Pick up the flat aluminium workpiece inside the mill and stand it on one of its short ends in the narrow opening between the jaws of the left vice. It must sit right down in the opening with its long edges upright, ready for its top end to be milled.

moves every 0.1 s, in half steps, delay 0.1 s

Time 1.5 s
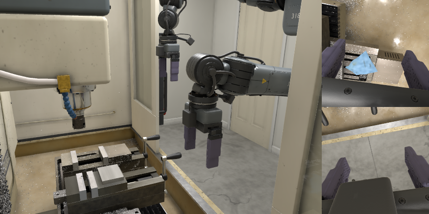C516 R507543497500600500461500592094e534447560 L524575394500600500540500408094e613532410

hold
R511506508496502499500 L509500509496502501500
R528514518492504501500 L525500524489506506500
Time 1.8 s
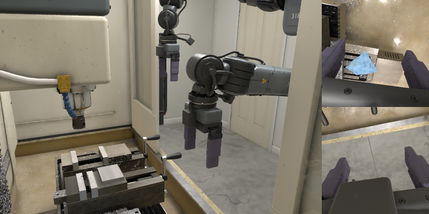C516 R507543497500600499461500592094e534447560 L524575394499600500539500408094e613532410

R548524531486506502500 L543504539484510510500
R561530539481508503500 L556502548480512511500
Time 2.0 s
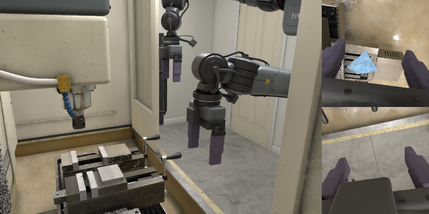C516 R511545499499600496463504593094e536449564 L528575398496600494537496407094e617535409

R566532544479508503500 L561500553478514513500
R569532542477508503500 L565498554478516513500
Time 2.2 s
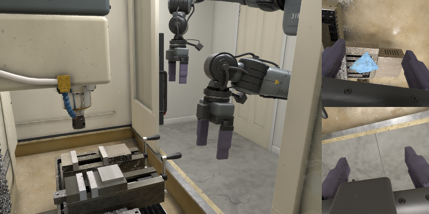C516 R518549504498599488466510593094e540453575 L534575404491599486532490406094e625539408

R569532542478510501500 L569494550482520514500
R568534544478510501500 L572488545486522512500
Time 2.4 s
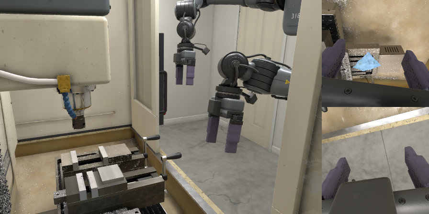C516 R526552509496598480469518593094e548457586 L542574410485597479527484405094e634542403

R568534544477508503500 L576482533489524508500
R566532544479508503500 L579478524493528505500
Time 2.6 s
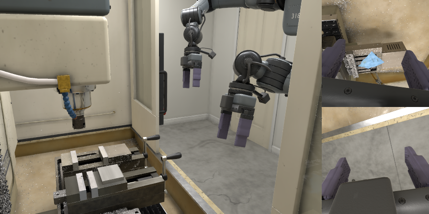C516 R533556514495596471472526592094e558462596 L550572415478595476519480404094e642543398

R557526539482508501500 L569478514499526504500
R544520529486506502500 L552482505502520502500
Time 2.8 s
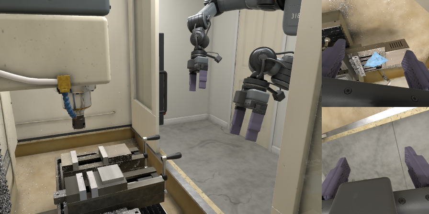C516 R541559519493593464475533591094e570466605 L559570417474594477509478403094e650544393

R526512518492504503500 L528488500502512500500
L510494499500504500500
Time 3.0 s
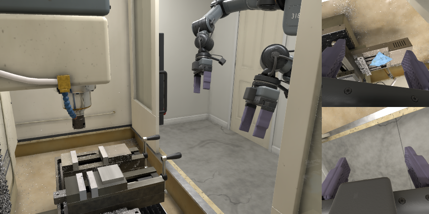C516 R545561522492591460476537590094e580467610 L564568417471594479503479402094e657544392

hold
hold
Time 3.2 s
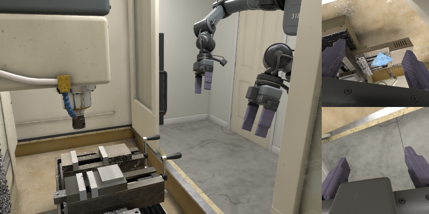C516 R545561522491591460476537590094e583468611 L564568417471594480502479402094e658544393

hold
B502497496
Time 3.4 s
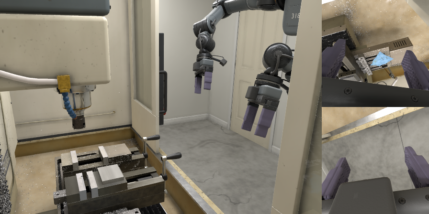C516 R545561522491591460476537590094e582468611 L564568417471594479502479402094e658544392

B506489486
L498500502 B512477473
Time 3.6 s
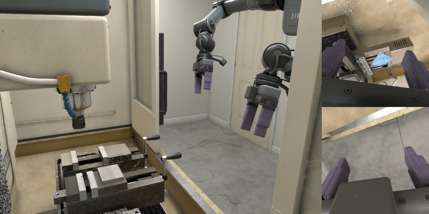C516 R545562523491591460477538590094e582468611 L563568418471594480501479402094e657544393

B517466461
B521457450
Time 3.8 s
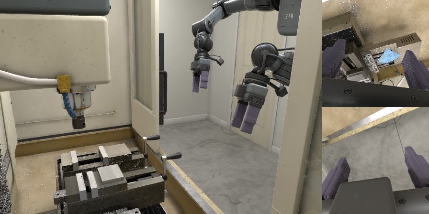C516 R542562532489591460482537591094e584468617 L555568427470594481496479402094e650544395

B524450442
B526445437
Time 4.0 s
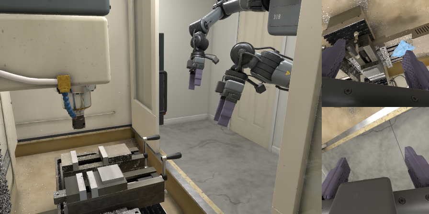C516 R538562548486591461489537592094e586468628 L542568442469594483488479403094e636544402

B526444434
B526445435
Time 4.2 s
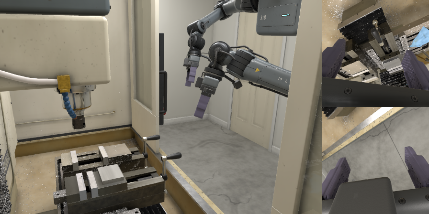C516 R535561568482591463498537593094e591468642 L529568462467594487479479405094e619544412

B525448438
B522453445
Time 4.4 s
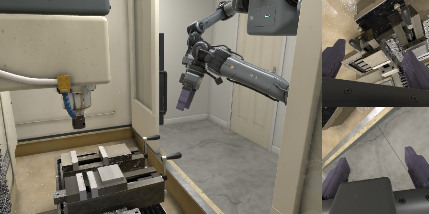C516 R534561587478591465508537592094e598468656 L517568483466594490469479407094e601544424

B519460454
B515470464
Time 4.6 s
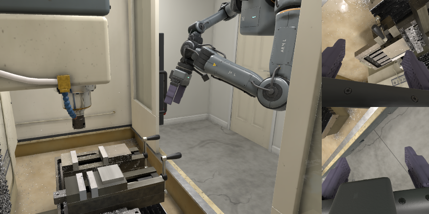C516 R535561604475591467515537591094e604468667 L510568501465594493462479410094e588544436

B509481477
B504492490
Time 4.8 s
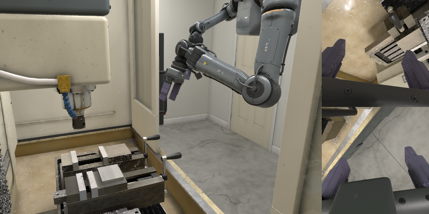C516 R536561614474591468520537591094e609468674 L505568512465594495457479412094e579544445

hold
hold
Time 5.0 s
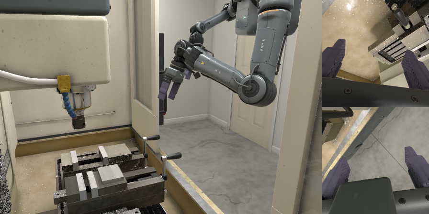C516 R537561616473591468521538590094e611468677 L505568514465594495456479413094e577544448

hold
hold
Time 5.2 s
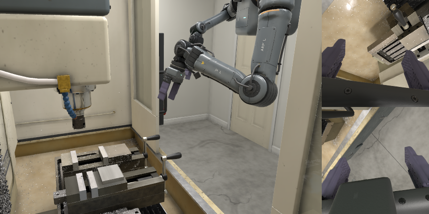C516 R537561615474591468521538590094e611468676 L505568513465594495457479412094e577544448

hold
L498502473500502498486
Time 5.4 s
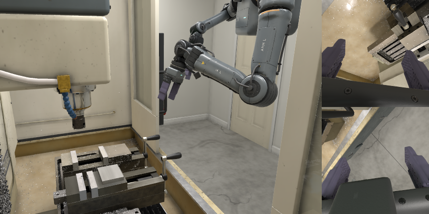C516 R537561615474591468521537590094e611468676 L505568513465594495457479412094e577544448

L496502447501506496500
L495502422499508494500
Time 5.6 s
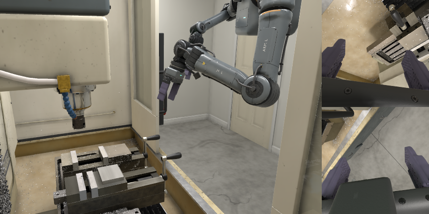C516 R537561615474591468521537590094e611468676 L505568509466594496455480413094e579544447

L491504410499510494500
L490504404499510494500
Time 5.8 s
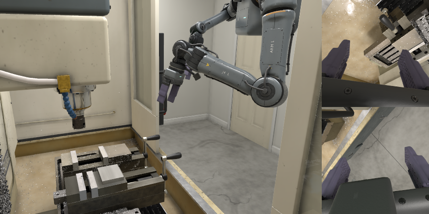C516 R537561615474591468521537590094e611468676 L504568500468595497451481415080e586545448

L490504402499510494500
L488504401499510494500
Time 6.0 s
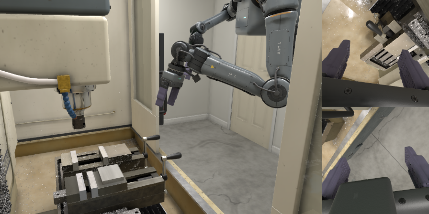C516 R537561615474591468521537590094e611468676 L503569489471596498448482417080e594546452

L486506401499510494500
L484508401499512496500
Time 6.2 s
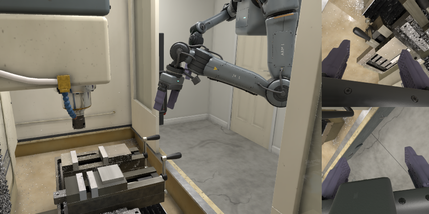C516 R537561615474591468521537590094e611468676 L502569478473596499444484419080e599547459

L484508401499512496500
L482510402501512494500
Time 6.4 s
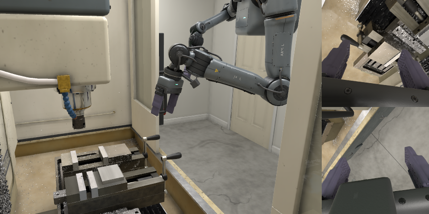C516 R537561615473591468521537590094e611468676 L501570467475597500440485422080e600548467

L478510404501512494500
L473514407503514496500
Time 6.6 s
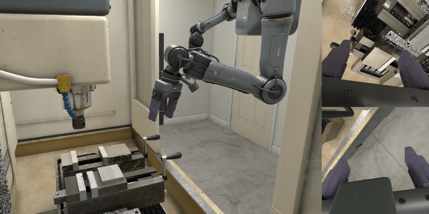C516 R537561615473591468521537590094e611468676 L499572457477597503436487424080e596548474

L469518409505516497500
L462522414507516497500
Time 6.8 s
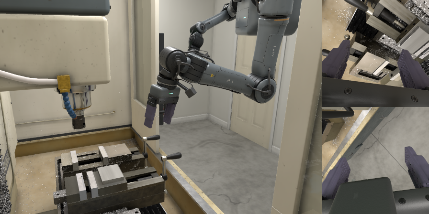C516 R537561615473591468521537590094e611468676 L496574446479598505431489428080e589548477

L455526417506518499500
L446532427510520501500
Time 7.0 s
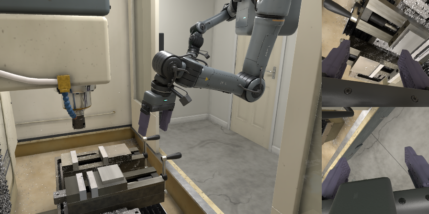C516 R537561615473591468521537590094e611468676 L492576437480598510427492432080e579547478

L436540440514522502500
L427546457518524505500
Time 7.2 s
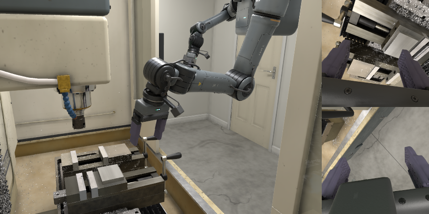C516 R537561615473591468521537590094e611468676 L486581429481597516422495438080e569545477

L421552474519524507500
L416554492521522507500
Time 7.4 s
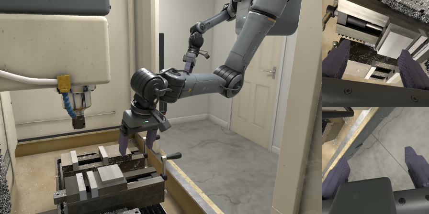C516 R537561615473591468521537590094e611468676 L479586425481595525416498446080e558541473

L419552502521522507500
L432542506517518509500
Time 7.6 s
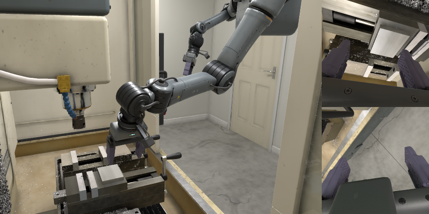C516 R537561615473591468521537590094e611468676 L470593424481592534412500453080e549536468

L452530507513512506500
L473514506506506503500
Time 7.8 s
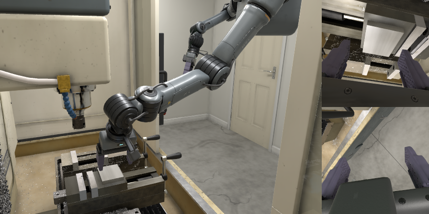C516 R537561615473591468521538590094e611468676 L464597425481589541409500458080e542532462

hold
hold
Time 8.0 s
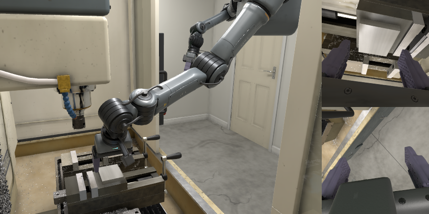C516 R537561615473591468521538590094e611468676 L461598425482588543408500460080e539529458

hold
hold
hold
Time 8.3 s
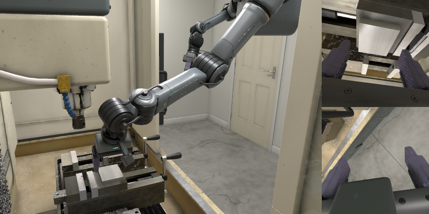C516 R537561615474591468521537590094e611468676 L461598425481588543408500460080e539529459

L499510504508500503494
L497518508513500506500
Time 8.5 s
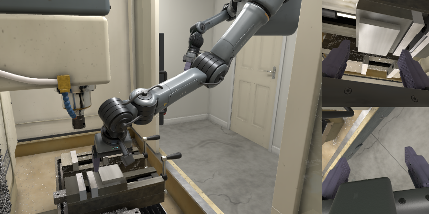C516 R537561615474591468521537590094e611468676 L461599426481588543408500460080e539529459

L495520507515500506500
L493520507513500506500
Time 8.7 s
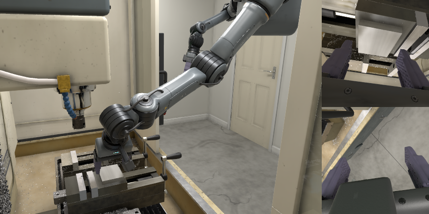C516 R537561615474591468521537590094e611468676 L461601427479585548408500460074e538528457

L497520508
L497520508502500502500
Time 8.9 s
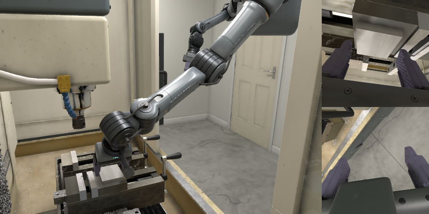C516 R537561615474591468521537590094e611468676 L460603427477582552408500460074e537526454

L499518506
L498512502
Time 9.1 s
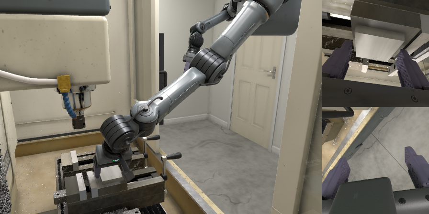C516 R537561615474591468521537590094e611468676 L460606428477582553408500460074e537526453

L500506500
L500504500
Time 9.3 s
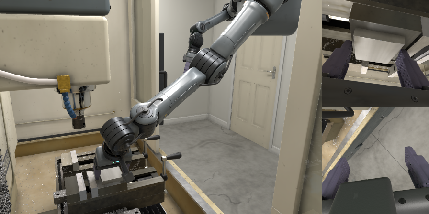C516 R537561615474591468521537590094e611468676 L460607428477582553408500460074e537526452

L500502500500500500479
hold
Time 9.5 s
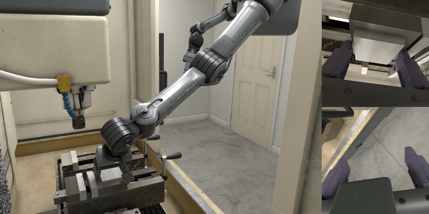C516 R537561615474591468521537590094e611468676 L460607428477582553408500460074e537526452

L500500498
hold
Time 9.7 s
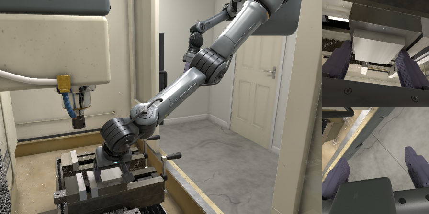C516 R537561615474591468521537590094e611468676 L460607428477582553408500460073e537526452

hold
L500500500
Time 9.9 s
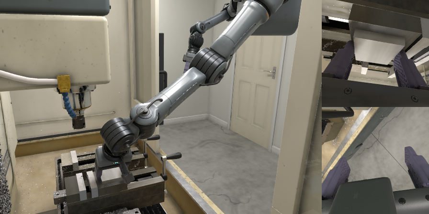C516 R537561615474591468521537590094e611468676 L460607428477582553408500460065e537526452

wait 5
L500500498
hold
hold
hold
L500486500496502501500
